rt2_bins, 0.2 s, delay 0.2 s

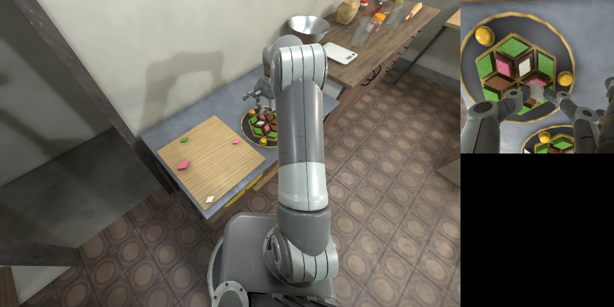R 729 40 103, 1 1 -100, 75 66 1, 21, tips 0 -23 176, 30 113 166, 0 20 178, -30 113 166. Camera 9 161 783, 53 4 -84, 7 -100 0

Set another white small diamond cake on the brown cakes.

0 132 117 118 128 128 131 245 128 128 128 128 128 128 128 128 128 128 128 128
